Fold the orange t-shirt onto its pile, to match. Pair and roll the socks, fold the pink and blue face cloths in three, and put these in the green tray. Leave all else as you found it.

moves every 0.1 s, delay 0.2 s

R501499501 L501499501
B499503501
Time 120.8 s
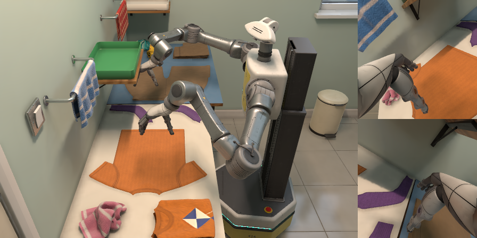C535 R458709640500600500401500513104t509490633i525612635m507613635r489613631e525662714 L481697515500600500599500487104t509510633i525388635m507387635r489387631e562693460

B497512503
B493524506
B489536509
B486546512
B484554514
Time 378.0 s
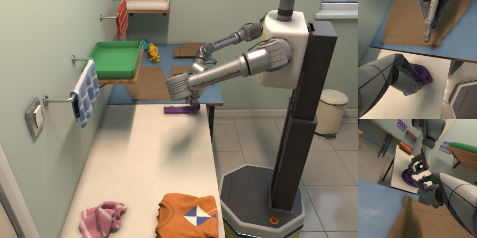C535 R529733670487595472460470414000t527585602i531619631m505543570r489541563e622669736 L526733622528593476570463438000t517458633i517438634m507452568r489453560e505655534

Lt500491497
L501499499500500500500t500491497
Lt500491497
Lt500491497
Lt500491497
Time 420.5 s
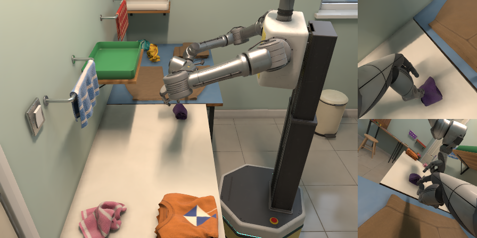C535 R516733665492595470477469408000t527585602i531619631m505543570r489541563e603673731 L497724615535594501594465502023t514476634i517422636m507453580r489456571e504650527

L509500499500502511500t500504500i500497500
L509501498500502512500t500501500i499500500
L508501498500502512500t500504500i500496500
L508500499500503512500t499506500i500494500
L506500499500502508500t498509500i500490500
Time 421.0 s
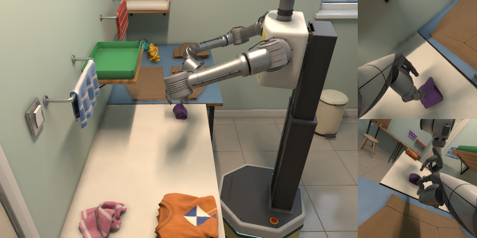C535 R516733665492595470477469408000t527585602i531619631m505543570r489541563e603673731 L501724616512599500599488497028t514480634i516418636m507453580r489456571e504652529

Lt498511500i500489500
L501500499
hold
hold
hold
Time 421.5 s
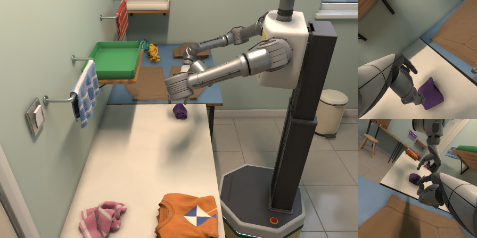C535 R516733665492595470477469408000t527585602i531619631m505543570r489541563e603673731 L502724616500600500600500495046t512492634i516406636m507453580r489456571e505655530

L506505499501500504500t500502500i500498500
L511511499501500508500i500497500e504512508
L514515498500500510500t500503500i500497500e505515511
L513514498500500510500i500499500
L509516499501500508500t500501500
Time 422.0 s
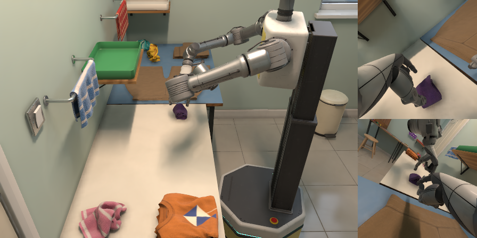C535 R516733665492595470477469408000t527585602i531619631m505543570r489541563e603673731 L505727616493600501600507495051t511495634i516403636m507453580r489456571e506657532

L504516499501500506500
L501516499500500505500
L501516498500500505500t500499500e504510506
L501516499500500505500t500496500i500504500m500500499e504509506
L501515499500500505500t500499500i500501500m500501500e505510505
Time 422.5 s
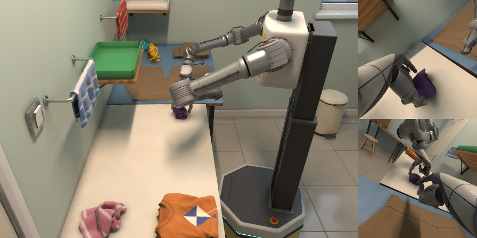C535 R516733665492595470477469408000t527585602i531619631m505543570r489541563e603673731 L507736616481598501598519495053t511496634i516402636m507453580r489456571e509665535

L501509499m500501500e503506503
Li500498500m500500501
L501501499t500502500m500499500
hold
hold
Lt500501500
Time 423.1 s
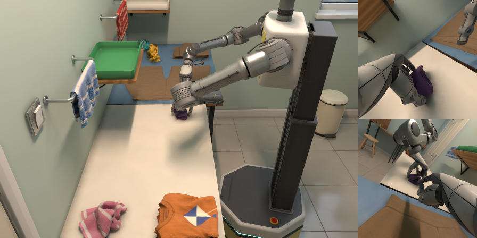C535 R516733665492595470477469408000t527585602i531619631m505543570r489541563e603673731 L507740616476597501597524495050t511494634i516403636m507453580r489456571e511669538

Lt500498500i500501500
Lt500494500i500505500m500500498r500500498
L501501499t500493500i500507500m500500496r500500497
Lt500493500r500500497
Lt500502500i500499500m500500502r500500502
Lt499504500
L501501499t499506500
Lt499505500m500500501
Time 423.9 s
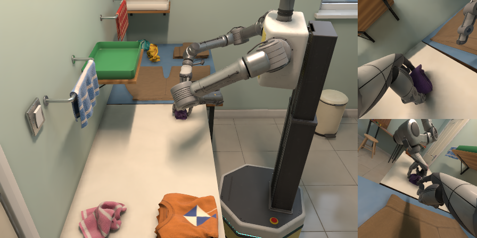C535 R516733665492595470477469408000t527585602i531619631m505543570r489541563e603673731 L507741616476597501597524495042t512489634i516409636m507453577r489456569e511669538

hold
Lt499504500
Lt500502500
Lt500496500i500505500m500500498r500500499
Lt500494500i500507500m500500496r500500497
Lt500494500i500507500
Lt500494500i500505500m500500497r500500497
L500501498t500495500m500500497r500500497
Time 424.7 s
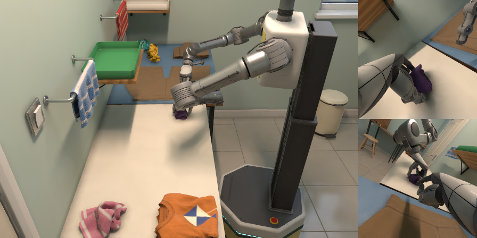C535 R516733665492595470477469408000t527585602i531619631m505543570r489541563e603673731 L507741616476597501597524495038t513486634i516411636m507453577r489456569e511669538

Lt500498500m500500498r500500498
Lt499502500i500498500m500500502r500500502
Lt499506500i500496500m500500505r500500504
Li500495500m500500505r500500504
L501501499t499507500
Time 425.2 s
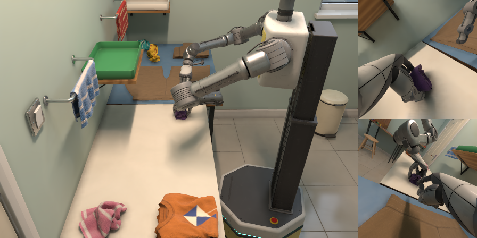C535 R516733665492595470477469408000t527585602i531619631m505543570r489541563e603673731 L507741616476597501597524495033t513482634i516414636m507453576r489456568e511669537

Lt499508500r500500501
Lt499508500
Li500501500
Lt499508500
Lt499506501i500500499
Lt499502501
Lt500497500i500505500m500500499r500500499
Lt500494499i500507500m500500496r500500497
Lt500495499i500507500
Lt500495500i500505500m500500497r500500497
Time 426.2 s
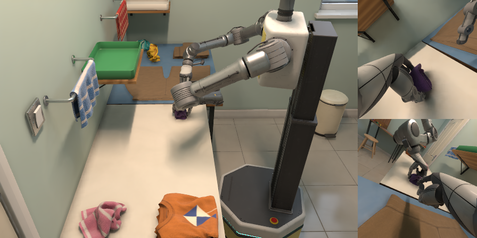C535 R516733665492595470477469408000t527585602i531619631m505543570r489541563e603673731 L507741616476597501597524495036t513484634i516411635m507453580r489456571e511669538

L500501499t500497500m500500497r500500497
Lt500498500m500500498r500500498
Lt499502500i500498500m500500502r500500502
Lt499505500i500496500m500500506r500500505
Lt499506500i500496500
